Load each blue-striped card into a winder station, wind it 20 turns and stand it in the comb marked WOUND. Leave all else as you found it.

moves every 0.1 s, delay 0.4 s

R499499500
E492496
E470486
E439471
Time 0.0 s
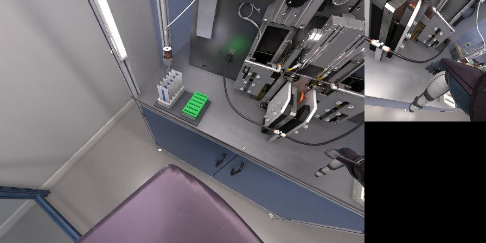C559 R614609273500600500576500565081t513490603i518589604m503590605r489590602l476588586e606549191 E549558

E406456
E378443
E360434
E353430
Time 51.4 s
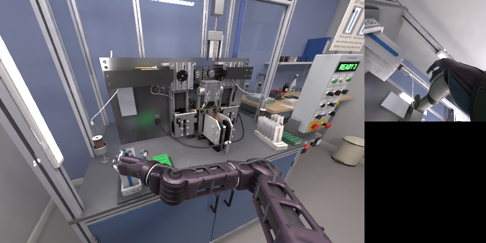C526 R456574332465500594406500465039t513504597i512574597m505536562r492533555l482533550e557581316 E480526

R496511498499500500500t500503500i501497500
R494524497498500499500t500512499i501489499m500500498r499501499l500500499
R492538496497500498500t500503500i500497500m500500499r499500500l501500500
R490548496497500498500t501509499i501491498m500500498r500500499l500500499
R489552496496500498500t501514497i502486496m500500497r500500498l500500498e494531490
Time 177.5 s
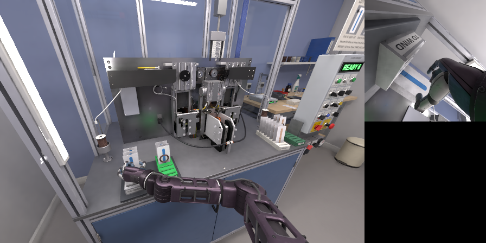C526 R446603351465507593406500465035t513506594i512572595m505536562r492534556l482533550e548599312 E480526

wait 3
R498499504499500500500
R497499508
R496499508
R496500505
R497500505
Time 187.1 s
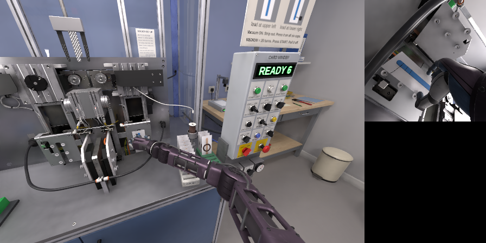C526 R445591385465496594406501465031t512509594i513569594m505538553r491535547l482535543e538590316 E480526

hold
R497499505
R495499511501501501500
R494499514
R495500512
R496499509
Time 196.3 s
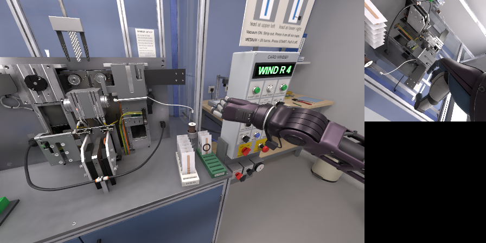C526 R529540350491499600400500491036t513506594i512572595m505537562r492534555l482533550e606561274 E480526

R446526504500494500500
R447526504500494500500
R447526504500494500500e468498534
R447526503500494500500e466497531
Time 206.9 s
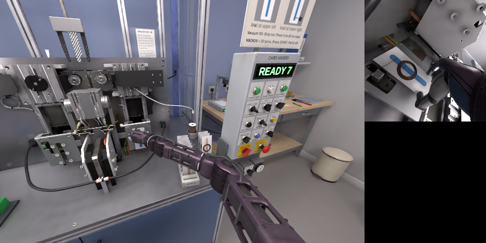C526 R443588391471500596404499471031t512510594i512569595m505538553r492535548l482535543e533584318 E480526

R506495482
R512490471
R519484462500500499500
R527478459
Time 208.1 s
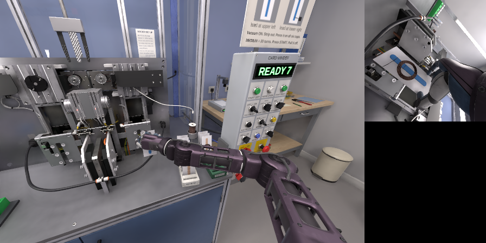C526 R465575362466500594406500466031t512510594i512569595m505538553r492535548l482535543e564575315 E480526

hold
hold
hold
hold
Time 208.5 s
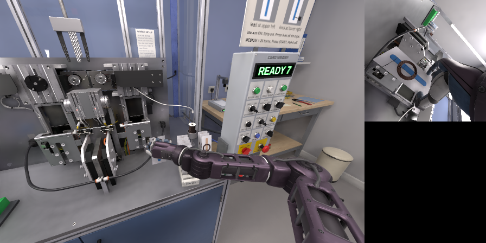C526 R476575351466500594406500466031t512510594i512569595m505538553r492535548l482535543e577574308 E480526

B500502500
B500506500
B499513500
B499521500
R498499498 B498529500
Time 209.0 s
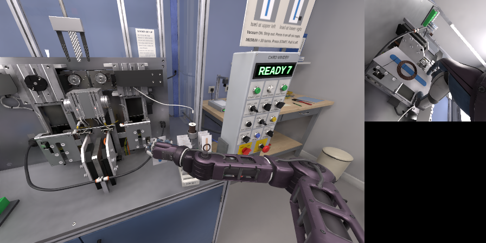C526 R476574350466500594406500466031t512510594i512569595m505538553r492535548l482535543e578573307 E480526

B498535500
B498541500
B497547500
B497551500
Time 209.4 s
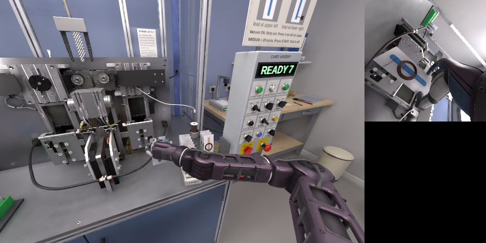C526 R476574350466500594406500466031t512510594i512569595m505538553r492535548l482535543e576573306 E480526

B497557500
B496562500
B496564501
B496566501
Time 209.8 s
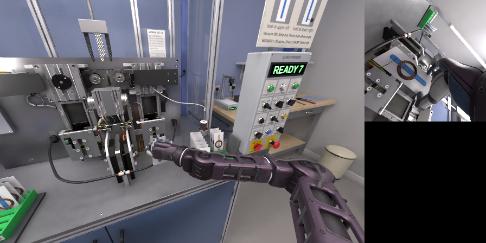C526 R476575350466500594406500466031t512510594i512569595m505538553r492535548l482535543e575573306 E480526

B496569500
B496571500
B496572500
B496571500
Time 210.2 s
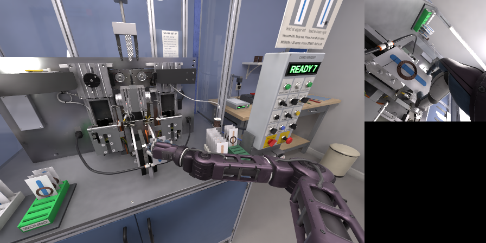C526 R476574350466500594406500466031t512510594i512569595m505538553r492535548l482535543e575573306 E480526

B496569500
B496567500
B496565500
B496564500
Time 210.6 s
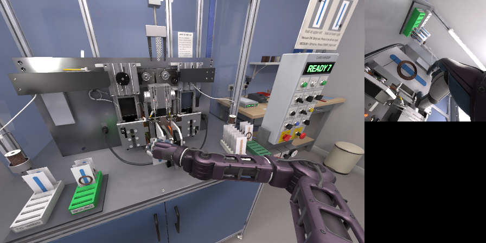C526 R476574350466500594406500466031t512510594i512569595m505538553r492535548l482535543e575573306 E480526

B497560501
B497555501
B497551500
B497544500
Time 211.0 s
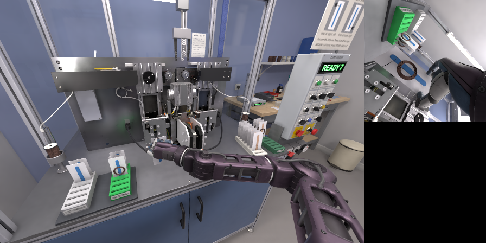C526 R476575350466500594406500466031t512510594i512569595m505538553r492535548l482535543e578573307 E480526

B498539500
B498532500
B498526500
B499519500
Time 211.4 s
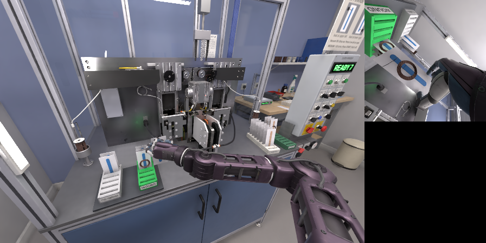C526 R477574350466500594406500466031t512510594i512569595m505538553r492535548l482535543e577573306 E480526

B500512500
hold
hold
hold
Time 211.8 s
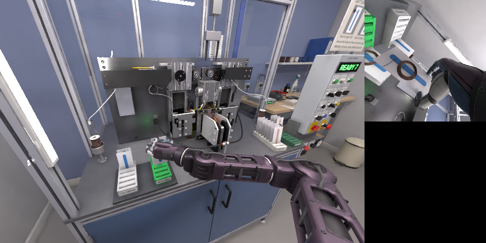C526 R477574350466500594406500466031t512510594i512569595m505538553r492535548l482535543e579573307 E480526

hold
hold
R500508505501500500500
R502518512
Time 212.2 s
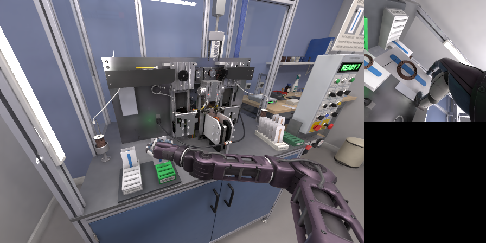C526 R477575350466500594406500466031t512510594i512569595m505538553r492535548l482535543e579573307 E480526

R503525518502500499500
R500526520
R498521520
R496515516501500500500
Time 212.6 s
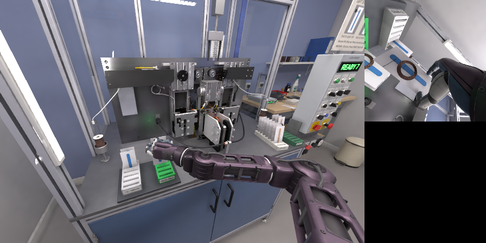C526 R477577352466500594406500466031t512510594i512569595m505538553r492535548l482535543e579576307 E480526

R496507509
R498503503
hold
hold
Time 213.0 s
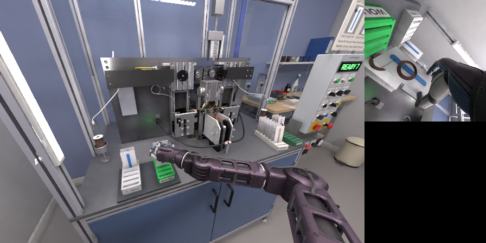C526 R477586360465499594406502465031t512510594i512569595m505538553r492535548l482535543e576582307 E480526

hold
hold
hold
R500501499
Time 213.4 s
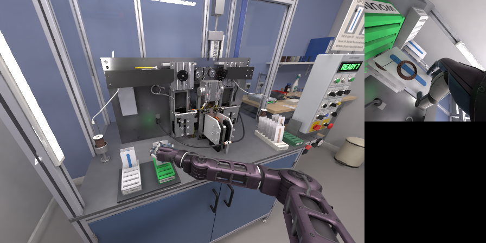C526 R476587361465498594406501465031t512510594i512569595m505538553r492535548l482535543e576583307 E480526

R501504499500500501500
R501507500
R500509500
R499510499
R499512498
R499515499
R499517499
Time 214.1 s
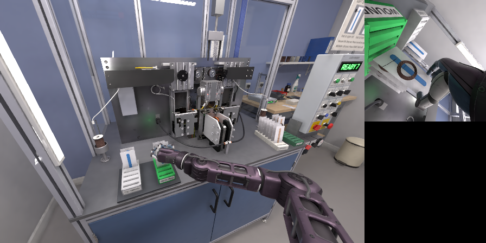C526 R477590362466498594406501466031t512510594i512569595m505538553r492535548l482535543e576586306 E480526

R499515499
R499510499
R499505499
hold
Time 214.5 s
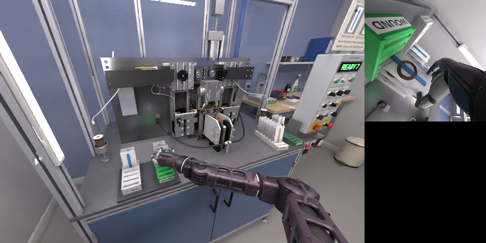C526 R477595362465498594406501465031t512510594i512569595m505538553r492535548l482535543e575591304 E480526

hold
hold
Rt501502500i501497500
Rt500499501i500500501m500499504r500500501l500500501
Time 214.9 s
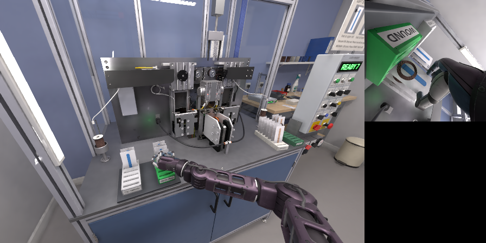C526 R477598362465498594406501465031t512510594i512569595m505538553r492535548l482535543e575593304 E480526

Rt500495502i500504502m500499507r500499505l501498504
Rt500494502i500506503m500500506r500499504l501498506
Rt500494502m500500505
Rm500500503r500500502
R501499496t499497501
R503499490r500500502l500500501
R505500486t499498500
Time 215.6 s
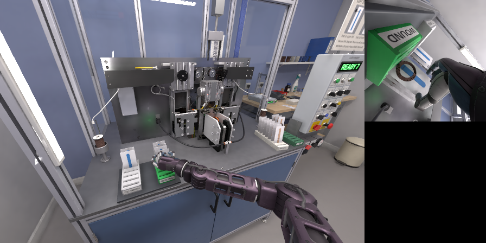C526 R477598362465498594406501465037t513505596i513574597m505537559r492534552l482533548e575593304 E480526

R505500484t500500499r500500502
R503499487t500501500
Rt500502500r500499501
Rt500501500
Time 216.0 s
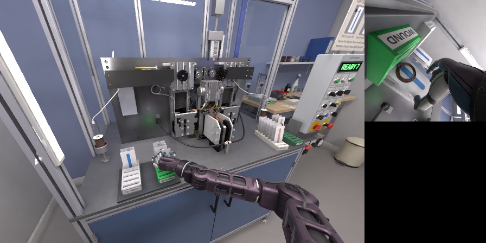C526 R478598359465498594406501465041t512502598i513575598m505537562r492534554l482533550e577593302 E480526

hold
hold
R494499498498499499500t500503497i500498497
R486499495495499499500t500508500i500492500r500500499l500500499
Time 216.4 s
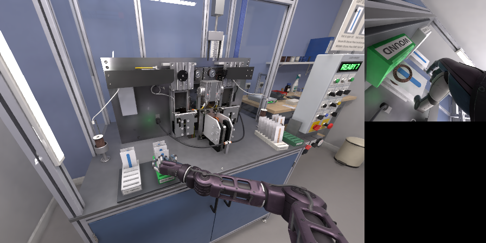C526 R479598356466498594406501466040t513503597i513575598m505537562r492534555l482533550e578593301 E480526

R472499490495499499500t500501498i500498497r499500500l500499500
R460500486497500499500t501507500i501492499r500500499l500500499
R452501482499500499500t501516498i502484496m500500497r500500498l500500498e461503520
R450502481t500501500i500499500m500499500r500501500l501500500
